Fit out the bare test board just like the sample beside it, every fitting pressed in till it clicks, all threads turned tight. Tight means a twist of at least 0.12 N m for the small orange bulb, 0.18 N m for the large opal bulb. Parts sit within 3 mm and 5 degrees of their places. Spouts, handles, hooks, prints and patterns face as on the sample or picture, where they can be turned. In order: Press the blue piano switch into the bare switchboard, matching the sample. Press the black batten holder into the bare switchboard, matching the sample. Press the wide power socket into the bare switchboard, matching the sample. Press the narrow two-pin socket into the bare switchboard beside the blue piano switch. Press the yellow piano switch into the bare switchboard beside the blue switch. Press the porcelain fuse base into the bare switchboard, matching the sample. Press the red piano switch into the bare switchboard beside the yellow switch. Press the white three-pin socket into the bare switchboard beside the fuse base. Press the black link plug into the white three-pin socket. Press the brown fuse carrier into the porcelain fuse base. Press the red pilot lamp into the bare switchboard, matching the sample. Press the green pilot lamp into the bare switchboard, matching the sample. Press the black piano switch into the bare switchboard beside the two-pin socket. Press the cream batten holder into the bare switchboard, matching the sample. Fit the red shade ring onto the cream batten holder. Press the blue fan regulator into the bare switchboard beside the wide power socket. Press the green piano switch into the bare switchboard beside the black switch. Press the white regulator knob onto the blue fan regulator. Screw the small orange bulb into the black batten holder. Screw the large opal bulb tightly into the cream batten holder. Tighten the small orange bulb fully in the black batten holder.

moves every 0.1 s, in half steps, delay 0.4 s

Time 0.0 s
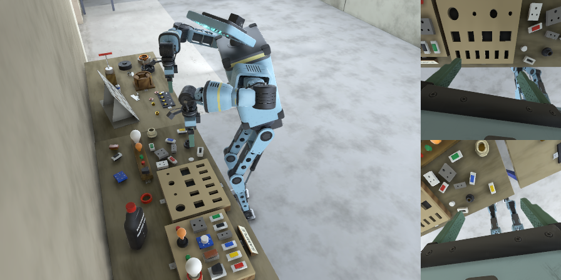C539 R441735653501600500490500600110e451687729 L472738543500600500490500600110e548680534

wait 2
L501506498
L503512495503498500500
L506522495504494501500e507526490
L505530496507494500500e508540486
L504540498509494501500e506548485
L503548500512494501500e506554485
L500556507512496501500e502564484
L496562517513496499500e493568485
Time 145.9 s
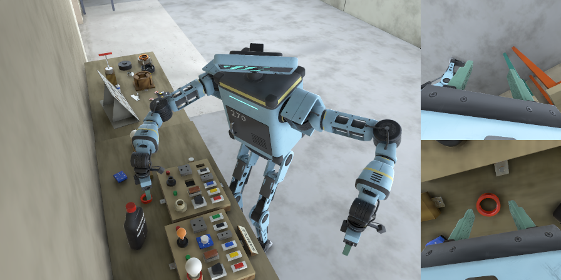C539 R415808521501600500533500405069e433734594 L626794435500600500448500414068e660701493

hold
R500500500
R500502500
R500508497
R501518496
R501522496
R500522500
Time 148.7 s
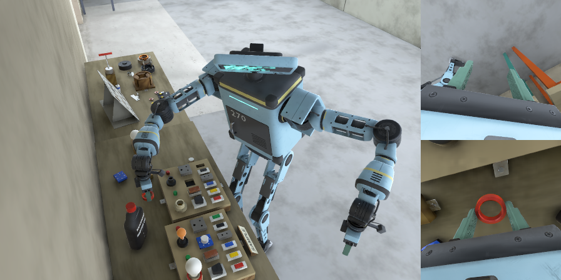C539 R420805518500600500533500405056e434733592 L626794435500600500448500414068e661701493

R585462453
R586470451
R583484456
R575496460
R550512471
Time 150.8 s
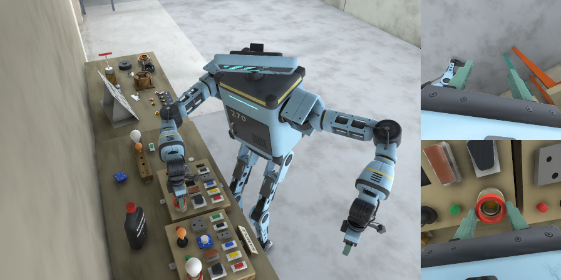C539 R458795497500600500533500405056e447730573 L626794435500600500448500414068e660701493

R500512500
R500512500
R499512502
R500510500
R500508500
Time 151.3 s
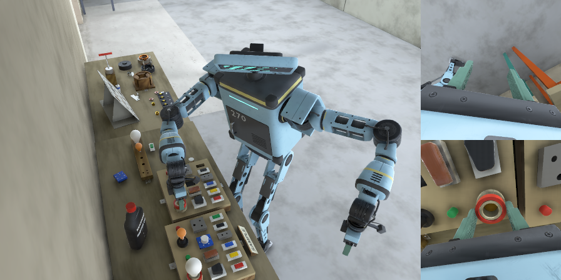C539 R458798496501600500533499405056e448731572 L626794435500600500448500414068e660701493

R500500500
hold
hold
hold
hold
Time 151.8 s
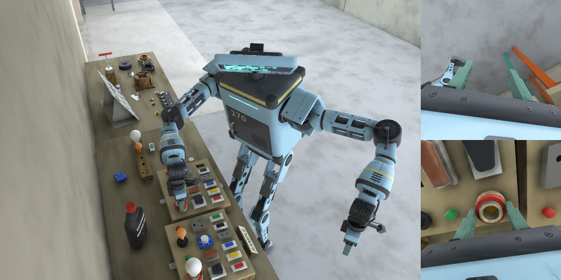C539 R458799497500600500533500405056e449732572 L626794435500600500448500414068e660701493

hold
R500500500500500500510
R500500500500500500509
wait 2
R500498500
R500480500
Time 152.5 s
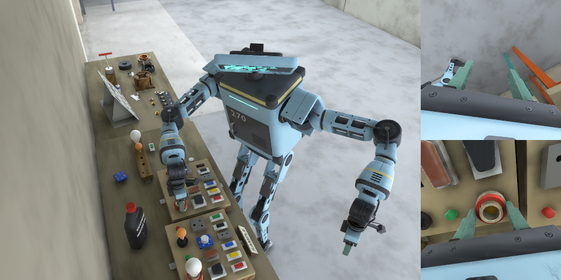C539 R458799497501600500533499405066e448732572 L626794435500600500448500414068e660701493

R496460502
R477448515500498500500
R455448532501496498500
R432468547501492498500
R418492560500490500507
R412510565500490500500
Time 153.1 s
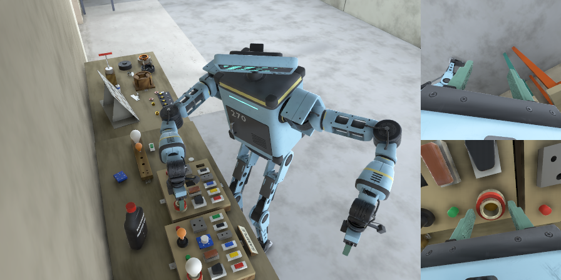C539 R457794497500600500533499406065e446729574 L626794435500600500448500414068e661700493

R412514565500490500500
R413518564502490501500
R413520564502490501500
R413520564500492500500
R412518565500492500500
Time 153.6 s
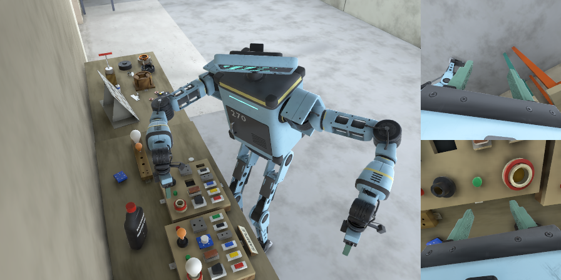C539 R435790513501600499541499409072e433727590 L626794435500600500448500414068e660701493

R412516562500490500500
R410518564500490500500
R412518565500490500500
R412518565500490500500
R414518562502490501500
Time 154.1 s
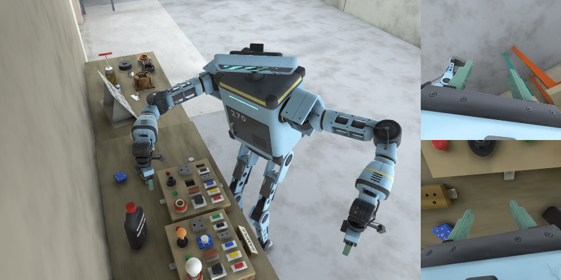C539 R411795530500600500549500413072e427728605 L626794435500600500448500414068e661701493

R414520562502492501500
R420522558500492500500
R426524556500492500500
R445526539500494500500
R467524523499496502500
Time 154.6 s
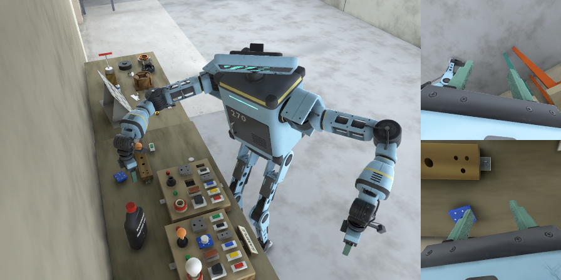C539 R388800547501600500557500418072e425729613 L626794435500600500448500414068e661701493

R486516510
R496506502502500501500
hold
hold
R499508502500498500500
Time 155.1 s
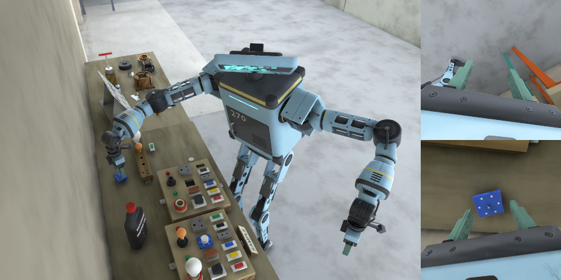C539 R375806557501600499560499420072e426732612 L626794435500600500448500414068e660701493

R497514500
R498522499500498500500
R498524499
R500524500
R500518500
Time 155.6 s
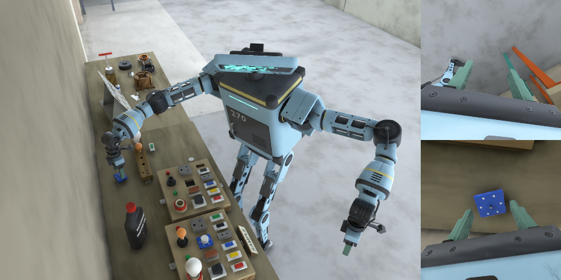C539 R375807557501600500561500421072e426733610 L626794435500600500448500414068e660701493

hold
hold
hold
R500500500500500500460
R500500500500500500460
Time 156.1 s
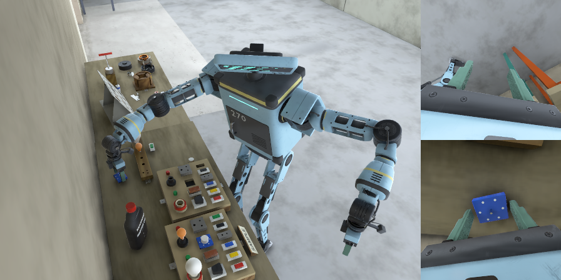C539 R375813556501600500561500421072e428736607 L626794435500600500448500414068e660701493

R500500500500500500460
R500500500500500500490
R500500500500500500490
R500500500500500500490
hold
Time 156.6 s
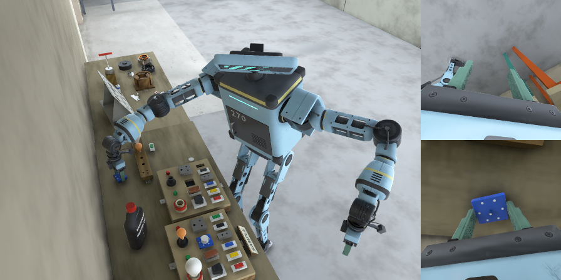C539 R375813556501600500561500421059e428735607 L626794435500600500448500414068e660701493

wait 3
R507484497500496500500
R518464496500492500500
R539446491500486500500
R561442487500478500500
R573442483500472500500
R580446483501470498500
R582450482500468497500
R584456481500468497500e494474518
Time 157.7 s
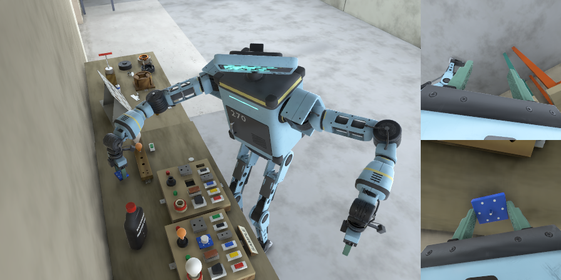C539 R381804555500600500568500426059e424730617 L626794435500600500448500414068e661701493

R587460481501466498500
R588464479500466500500
R588470479500466500500
R588474479500466497500
R591480479500466497500
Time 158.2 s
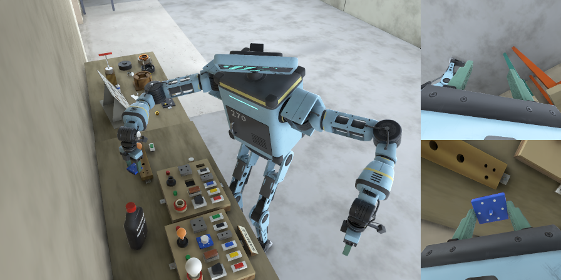C539 R402791550500600500586500449059e422724624 L626794435500600500448500414068e661700493

R591486479501466498500
R592492477500464500500
R591498479500464500500
R593506480500466500500
R593512480501466498500
